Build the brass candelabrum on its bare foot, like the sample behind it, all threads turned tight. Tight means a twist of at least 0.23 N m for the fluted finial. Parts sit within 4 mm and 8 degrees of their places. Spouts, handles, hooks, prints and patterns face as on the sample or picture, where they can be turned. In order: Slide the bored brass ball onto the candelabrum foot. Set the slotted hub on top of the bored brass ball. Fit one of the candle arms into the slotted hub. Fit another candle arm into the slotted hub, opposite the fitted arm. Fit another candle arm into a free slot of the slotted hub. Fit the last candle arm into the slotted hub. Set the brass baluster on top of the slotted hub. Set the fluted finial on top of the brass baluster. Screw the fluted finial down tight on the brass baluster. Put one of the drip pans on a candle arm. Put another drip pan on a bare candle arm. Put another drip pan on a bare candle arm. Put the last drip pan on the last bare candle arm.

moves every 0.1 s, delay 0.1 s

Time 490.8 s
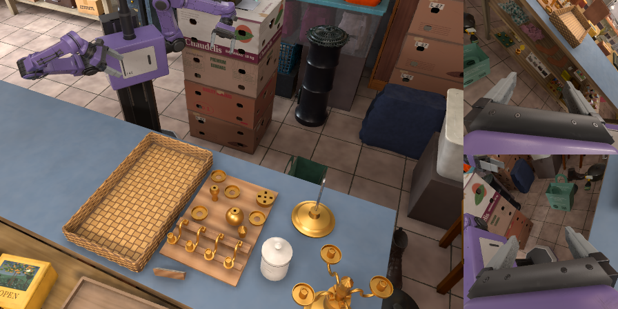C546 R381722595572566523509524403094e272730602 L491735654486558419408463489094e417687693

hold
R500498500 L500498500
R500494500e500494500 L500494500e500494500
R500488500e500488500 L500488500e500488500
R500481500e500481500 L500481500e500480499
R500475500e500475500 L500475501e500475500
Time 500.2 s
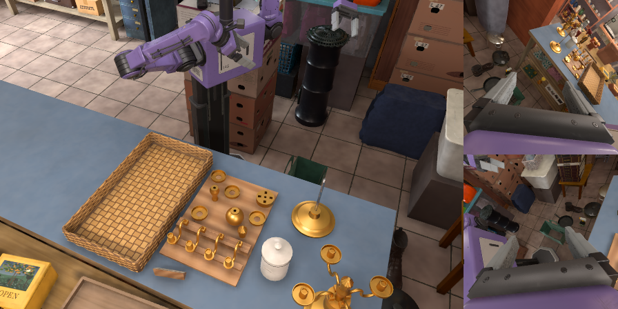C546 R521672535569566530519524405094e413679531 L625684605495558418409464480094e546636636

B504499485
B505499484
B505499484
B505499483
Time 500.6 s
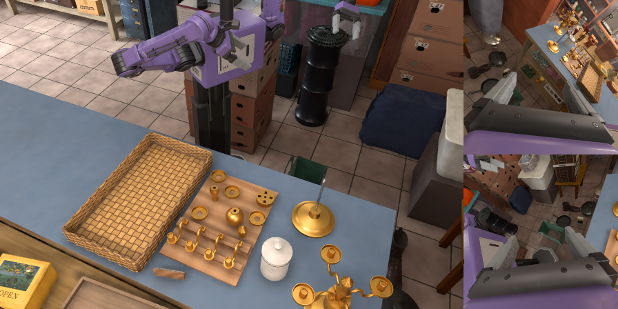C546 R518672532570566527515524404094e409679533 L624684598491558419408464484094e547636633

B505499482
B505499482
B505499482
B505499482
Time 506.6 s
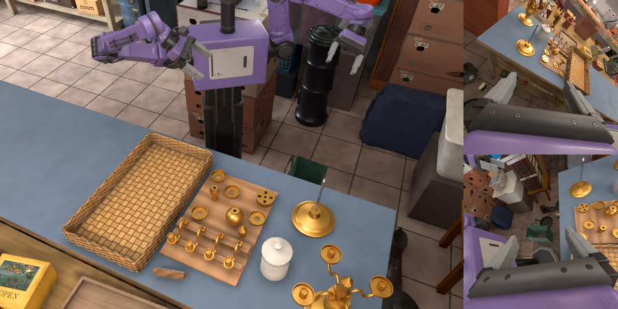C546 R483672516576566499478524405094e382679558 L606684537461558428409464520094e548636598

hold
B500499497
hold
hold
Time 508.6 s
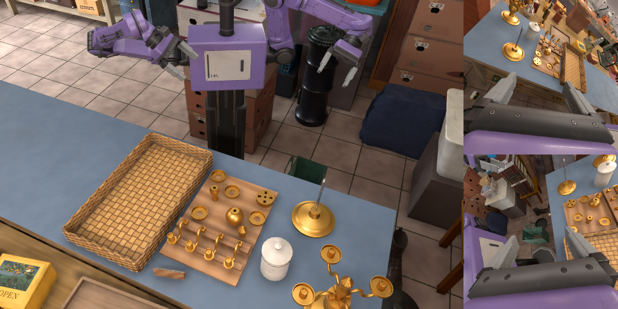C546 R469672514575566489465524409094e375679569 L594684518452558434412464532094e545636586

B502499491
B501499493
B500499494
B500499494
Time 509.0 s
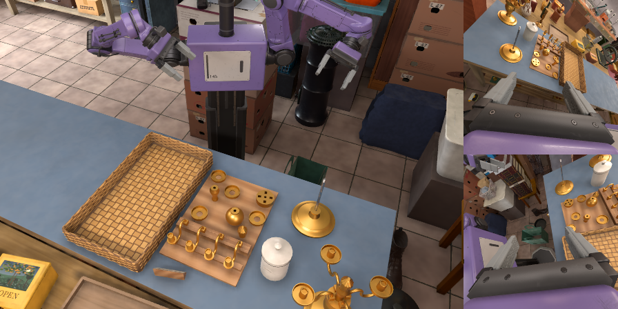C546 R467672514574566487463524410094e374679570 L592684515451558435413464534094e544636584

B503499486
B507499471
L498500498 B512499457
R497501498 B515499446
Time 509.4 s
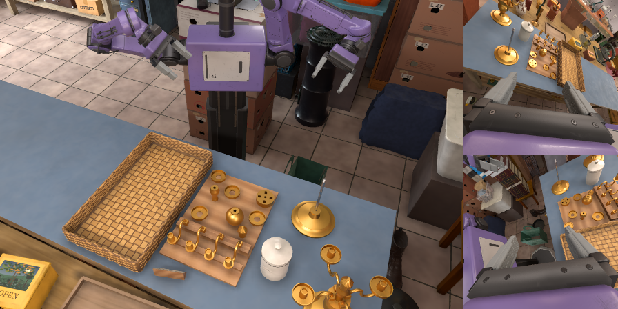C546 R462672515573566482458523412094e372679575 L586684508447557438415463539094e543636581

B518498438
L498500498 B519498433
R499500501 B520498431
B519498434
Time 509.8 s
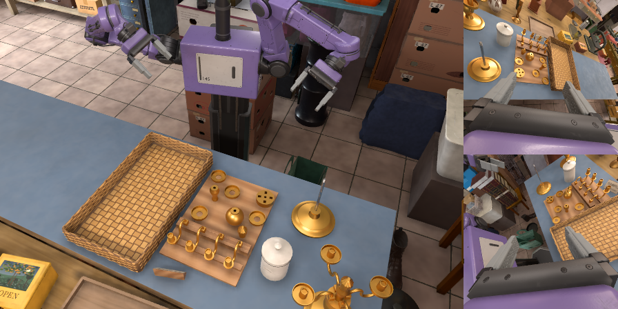C546 R441672515569566469442524422094e367679592 L562684484436558450425463555094e535636566

B517498440
B514499451
B510499463
R502499501 B505499477
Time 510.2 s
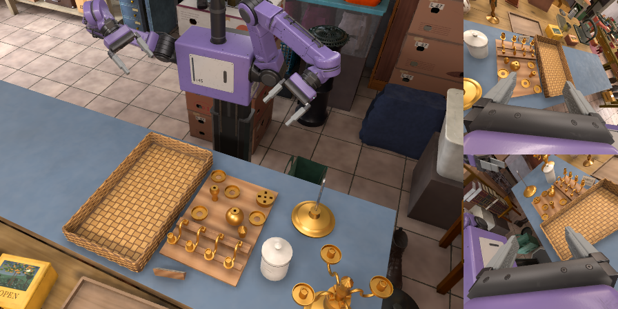C546 R424672519563565458430524433094e364679609 L539684468428558461435464566094e525636553

L503500502
R503499501 L504499503
R503499500
hold
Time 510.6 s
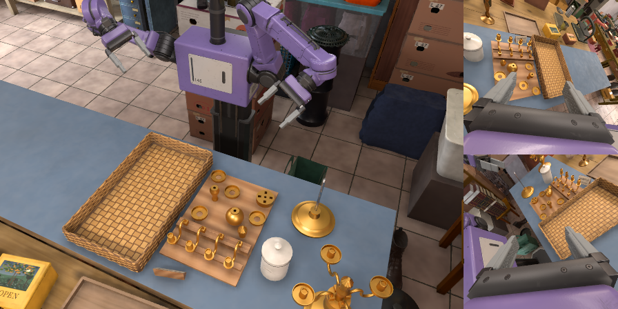C546 R423672521562566456428524435094e364679612 L536684467427558463436464568094e523636550

L499500499
hold
hold
hold
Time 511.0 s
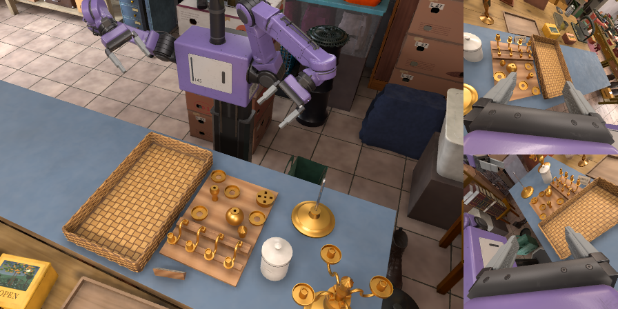C546 R423672520561565456428524435094e364679612 L535684467427558463437464568094e523636551

hold
hold
hold
B500500500
L499500499
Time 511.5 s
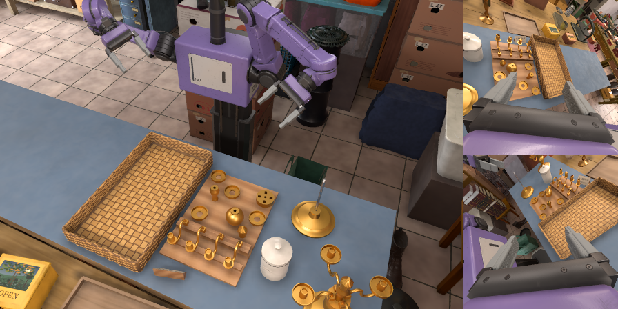C546 R423672521561566456428524435094e364679612 L536684467427558463437464568094e523636550

L498502497500501500500
L496505493500502499500e505499496
L492508488500504499500e509498493
L487511482499506498500e513497490
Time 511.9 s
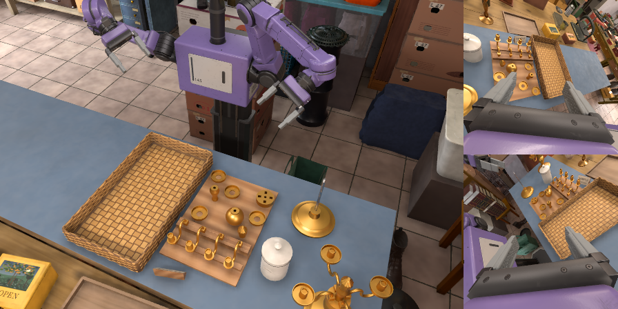C546 R423672521561566456428524435094e364679612 L535685466427558464437464569094e524636549

L482514477498508498500e517497487
L476516472496510497500e520498484
L470517469495511497500e524498482
L463516466492513498500e528499480
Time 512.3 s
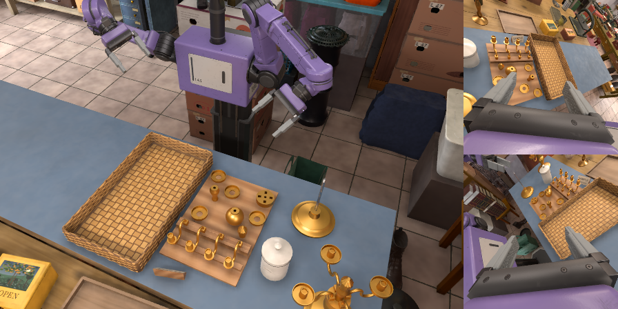C546 R423672521561566456428524435094e364679612 L530689460426559468442466574094e528635546

L455514463490514499500e532500477
L447511461486515500500e535502475
L440506460483514501500e537505473
L434503460481512503500e538508471
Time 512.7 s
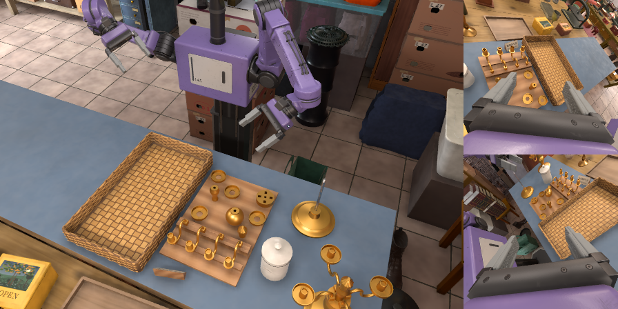C546 R423672521561566456428524435094e364679612 L518693449423558475453474584094e537635539

L430501461480508506500e538512469
L428503464481504508500e537515466
L430507468484499508500e535519465
L434512474488494508500e532522465
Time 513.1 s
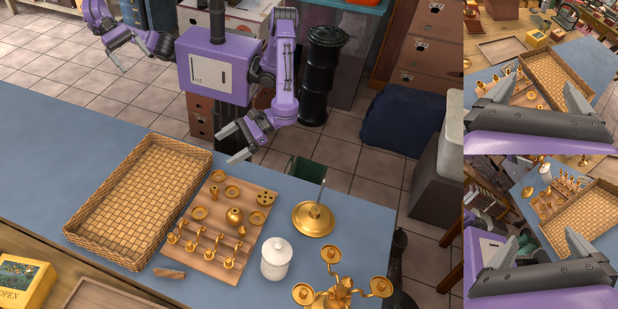C546 R423672521561566456428524435094e364679612 L497695436417549473464490593094e549638529

L440518480492490507500e530525466
L447521486495488505500e528527467
L455522491497486504500e527529468
L464519495498484502500e527531470
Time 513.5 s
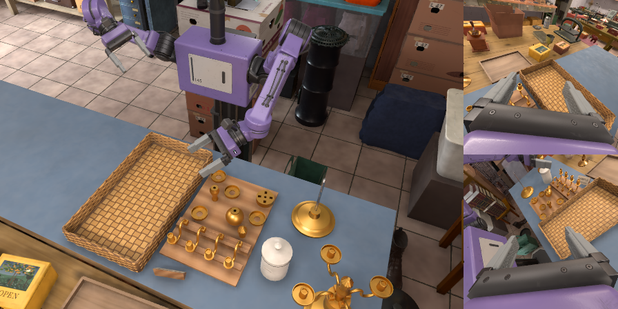C546 R423672521561566456428524435094e364679612 L477700429416540462458497591094e558645518

L473514497499483500500e528533473
L483508499500482499500e528534476
L493502499501481498500e528535479
L504496498501481497500e528535482
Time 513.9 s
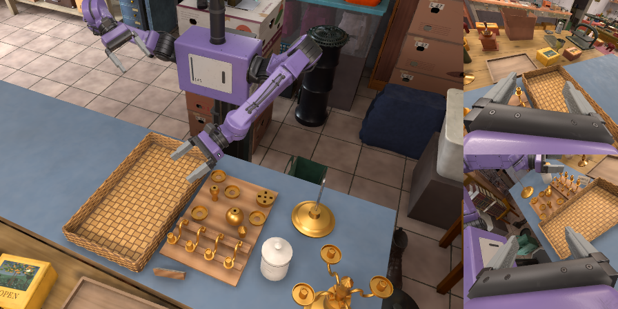C546 R423672521561566456428524435094e364679612 L467705427424538448443498582094e566655510

L515492498502481496500e528535485
L525490498503481495500e528534489
L533488498504480495500e527533492
L540487499506480494500e525531495
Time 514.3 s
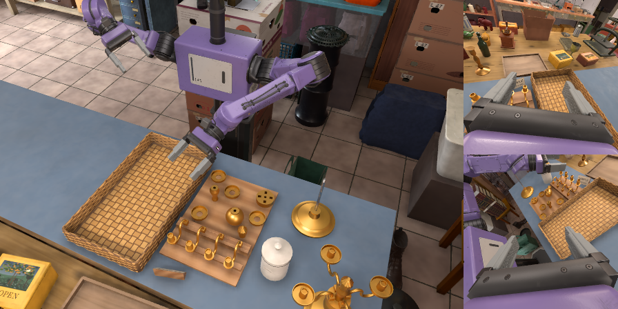C546 R423672521561566456428524435094e364679612 L469703426437541434427499569094e575666505

L545487500507481494500e524529498
L549488502507482494500e523527500
L550489504508483495500e522525502
L551490505508484496500e521523504
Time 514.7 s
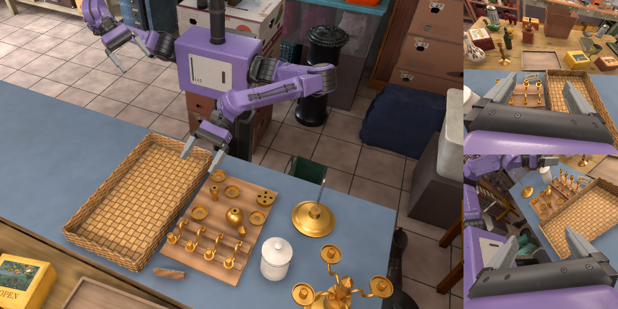C546 R423672521561566456428524435094e364679612 L482699426454549426415500553094e583675504

L549492507508485496500e519520505
L546494508508486497500e516518505
L542495508508488497500e514515505
L537496508507490498500e512513505
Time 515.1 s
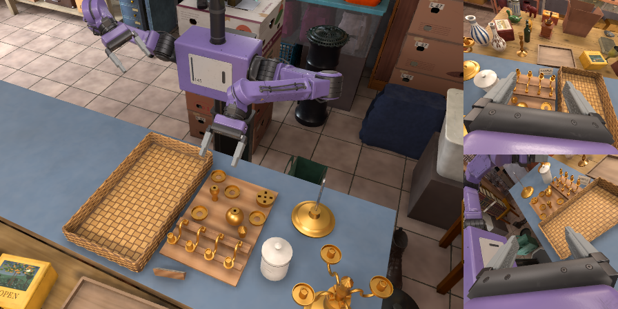C546 R423672521561566456428524435094e364679612 L497696428469557424408500538094e589682505

L531497507506492498500e510510505
L524498507505493498500e507506504
L517499506e505505503
L511500504502497499500
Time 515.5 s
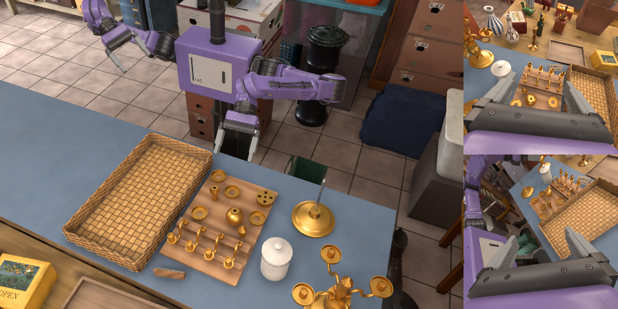C546 R423672521561566456428524435094e364679612 L508695431477562425404500529094e593686507

hold
L502500501501499500500
hold
hold
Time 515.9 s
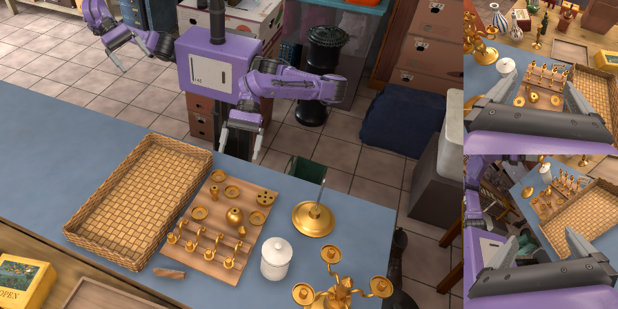C546 R423672521561566456428524435094e364679612 L511695432480564426404500526094e594687507

hold
L500508500500500500484
L500519500
L500536500
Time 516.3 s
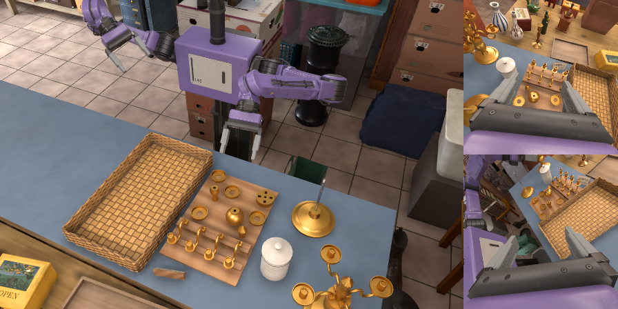C546 R423672521561566456428524435094e364679612 L511696432480564426403500526078e593686507

L500550499
L500562499
L500570500
L500573501
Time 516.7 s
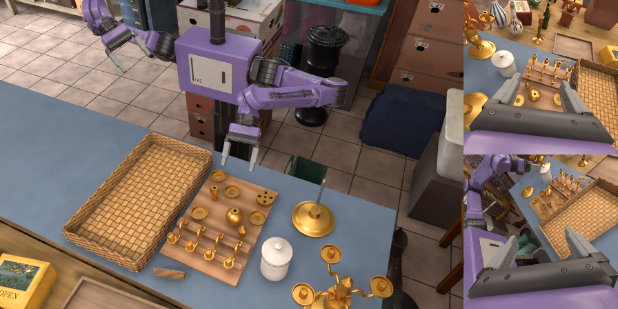C546 R423672521561566456428524435094e364679612 L511711431480564426403500526078e595691508

L500574501
L500574501
L500574501
L500571501
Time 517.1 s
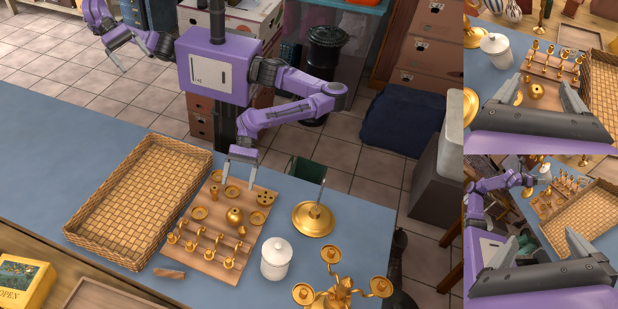C546 R423672521561566456428524435094e364679612 L511734431480564426403500526078e597697508

L500565501
L500552501
L500538501
L500523501
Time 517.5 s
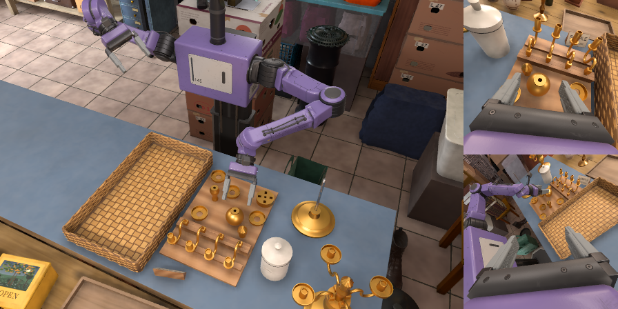C546 R423672521561566456428524435094e364679612 L511754432480564426403500526078e596701507

hold
hold
hold
hold
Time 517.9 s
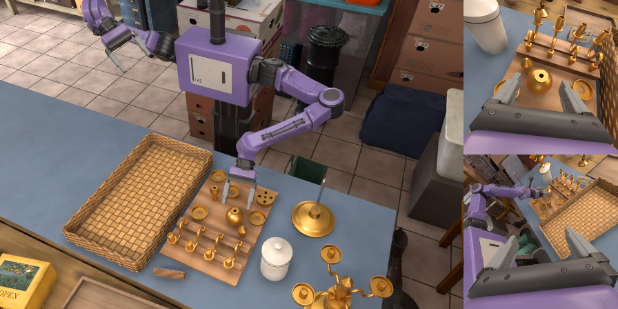C546 R423672521561566456428524435094e364679612 L511758432480564426404500526078e596702506

L499507495
L498515490
L496524484e489507489
L495529482e486509487
L496526483e487508488
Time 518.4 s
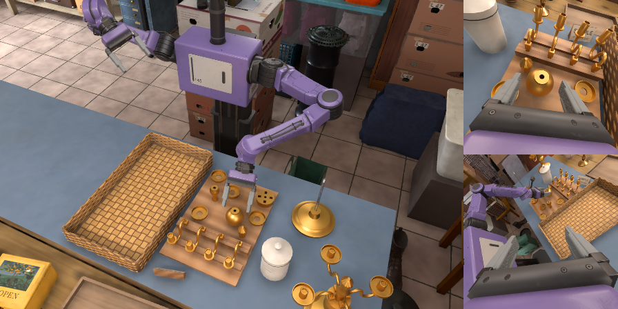C546 R423672521561566456428524435094e364679612 L510761429480564426403500526078e594703505

L497521487e488506491
L498512492e493503495
Le496502497
hold
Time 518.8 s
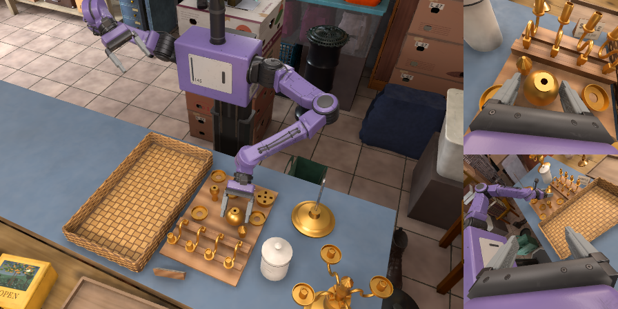C546 R423672520561566456428524435094e364679612 L509769425480565426403500526078e590705501

hold
hold
L500500500500500500460
L500500500500500500460
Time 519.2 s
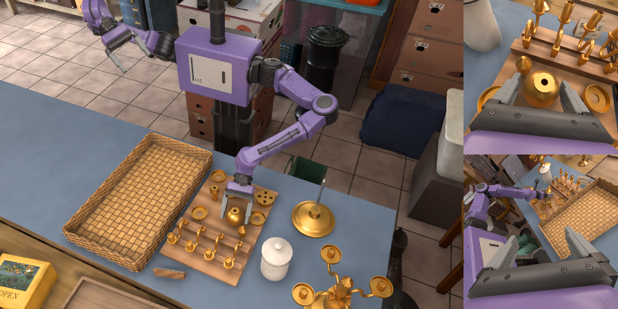C546 R423672521561566456428524435094e364679612 L509769424480564426403500526075e590705501

L500500500500500500460
L500500500500500500490
L500496500500499500490
L500488500500500500490
L502474501500499500500
L505458501499499500500
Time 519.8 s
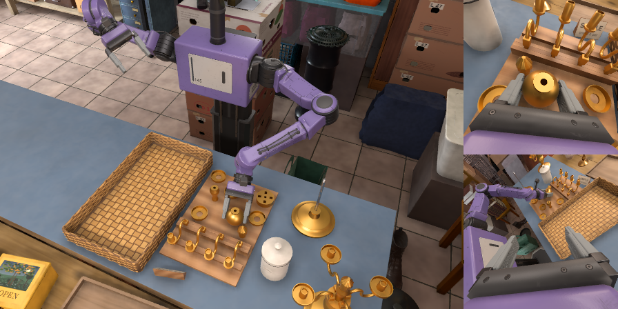C546 R423672520561566456428524435094e364679612 L509769424480565426403500526065e590705501

L513447504499496500500
L524441506499493500500
L536442509500489500500
L546447510500487500500
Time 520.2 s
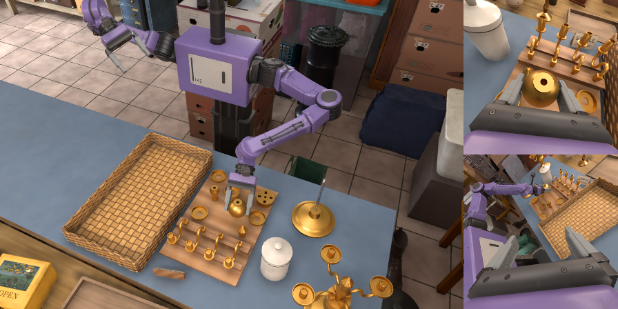C546 R423672520561566456428524435094e364679612 L512755425483564425403500523065e594701505

L553451512500485500500
L557454513500484500500
L558455513500483500500
L558455513500483500500
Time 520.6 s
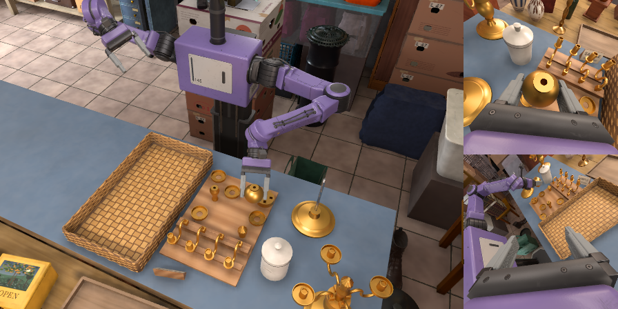C546 R423672520561566456428524435094e364679612 L527739428494564424400500508065e602700514

L558455513500483500500
L558455513500482500500
L557457514500483500500
L554459513500484500500
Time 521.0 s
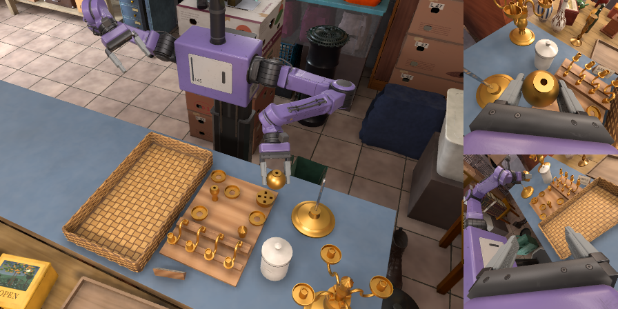C546 R423672520561566456428524435094e364679612 L545726432507564424400500490065e608703523

L546465511500486500500
L535473509500489499500
L523481506500493499500
L513489503
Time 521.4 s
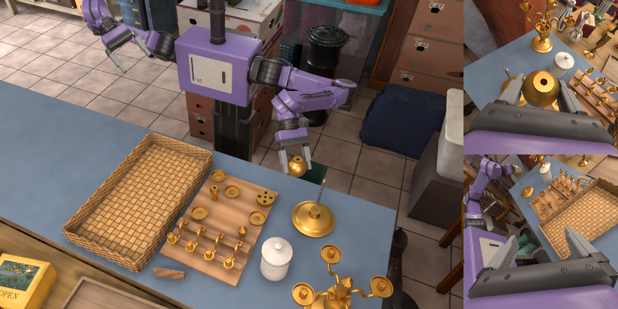C546 R423672521561566456428524435094e364679612 L560715436519565426403500475065e611705528

hold
hold
hold
hold
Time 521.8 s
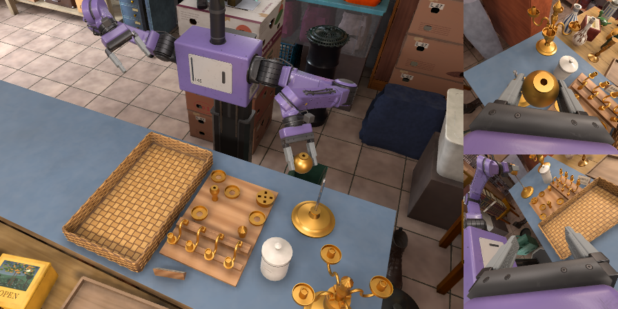C546 R423672520561566456428524435094e364679612 L563712436521565427404500472065e611705528

L506499499
L514499496
L526498492
L537498488
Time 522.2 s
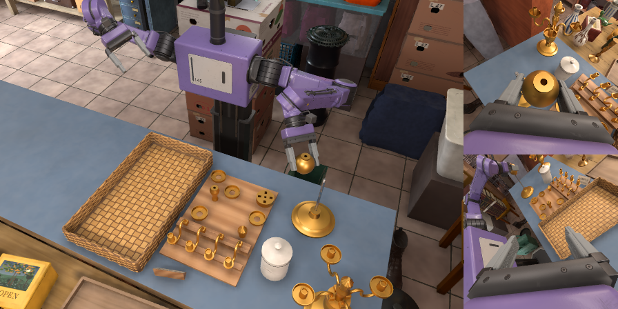C546 R423672520561566456428524435094e364679612 L565712436521565427404500472065e612706529

L543498486
L544499486e506507515
L534503489
L522507493
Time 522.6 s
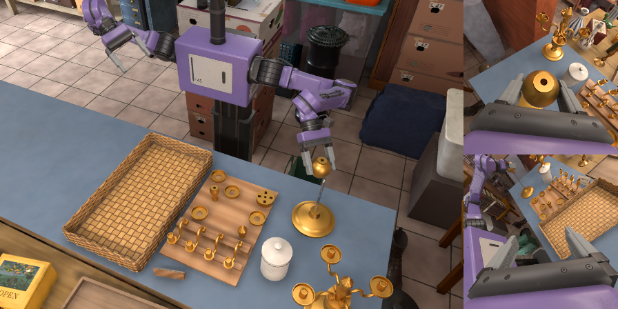C546 R423672520561566456428524435094e364679612 L578712431521565427404500472065e613709533

L510511497
L504512499
L501513499
L501512499
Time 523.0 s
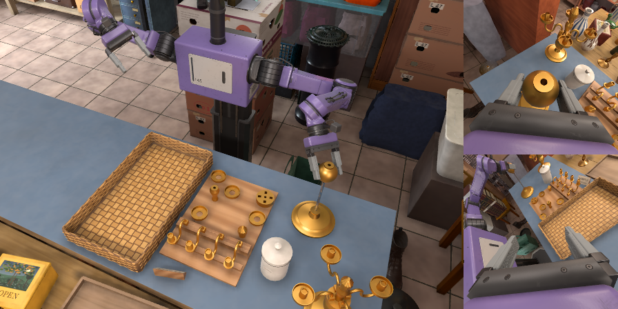C546 R423672520561566456428524435094e364679612 L582716430521564427404500472065e614710536

L500510502
L499506505
L499505504
L500506501
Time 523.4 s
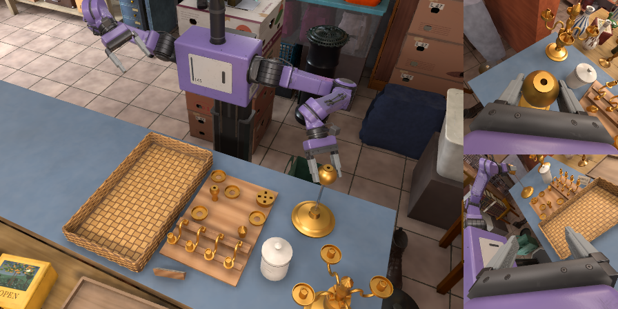C546 R423672521561566456428524435094e364679612 L582719430521564426404500472065e614711537

L500507500
hold
hold
hold
L501502500
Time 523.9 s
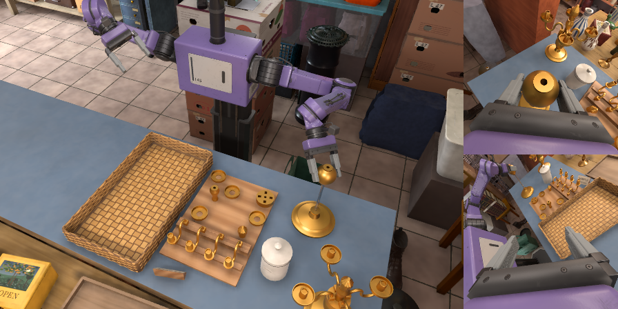C546 R423672521561565456428524435094e364679612 L582718430522563425404500472065e614711537

L501498500
L502497500
hold
L503499501
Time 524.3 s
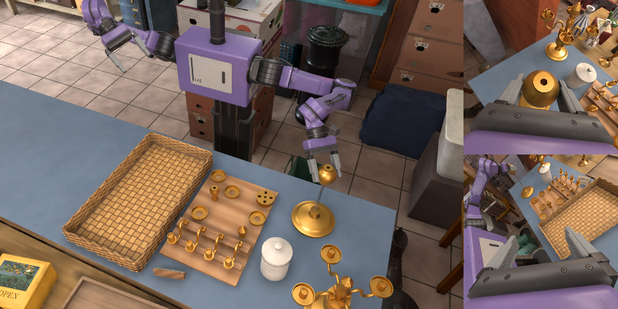C546 R423672520561566456428524435094e364679612 L582719430521565427404500472065e614711537

L502500502
L499501501
L497502500
L498504500
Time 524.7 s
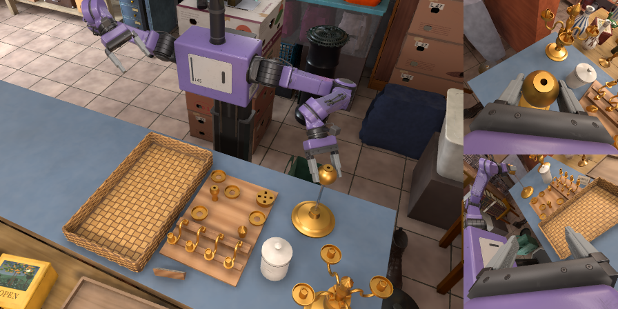C546 R423672521561566456428524435094e364679612 L582719430521564426404500472065e614711537

L499506500
L500507500
hold
hold
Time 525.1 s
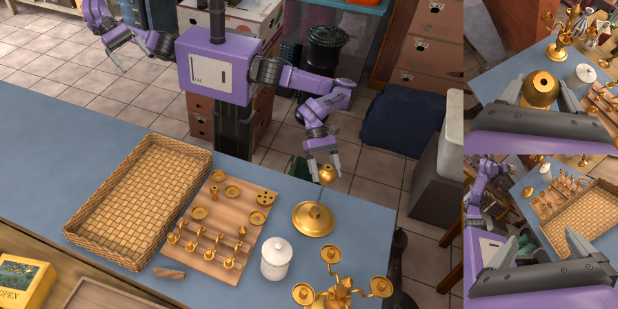C546 R423672521561565456428524435094e364679612 L582718430522563426404500472065e614711537

hold
L501502500
L500498500
L501497499
L501497498
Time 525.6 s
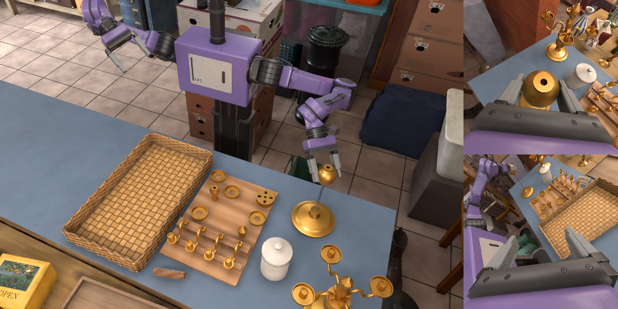C546 R423672521561566456428524435094e364679612 L582719430522564426404500472065e614711537

L501499498
L500500499
L500501502
L499502505
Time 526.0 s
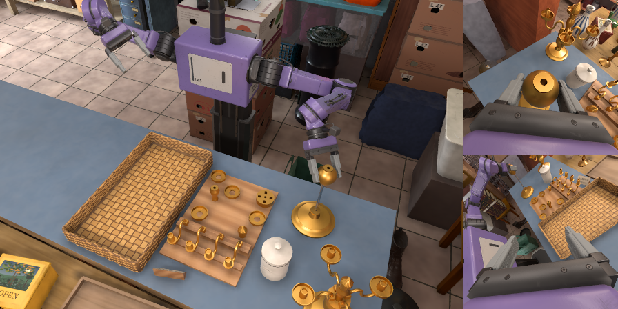C546 R423672521561566456428524435094e364679612 L582719430521565427404500472065e614711536

L499504504
L500506501
L500507500
hold
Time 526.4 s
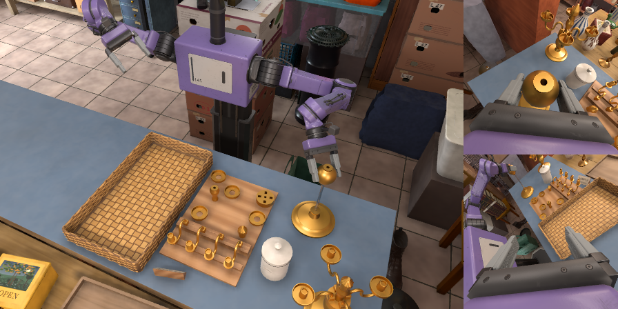C546 R423672521561566456428524435094e364679612 L582719430522563426404500472065e614711537

hold
hold
L501502500
L501498500
L500497500
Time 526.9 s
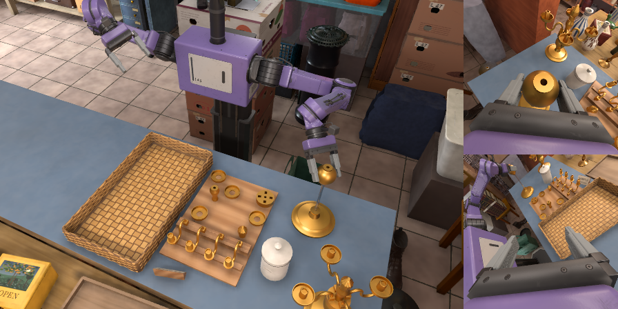C546 R423672521561565456428524435094e364679612 L582719430522563426404500472065e614711537

L499497499
L498499499
L498500500
L501501502
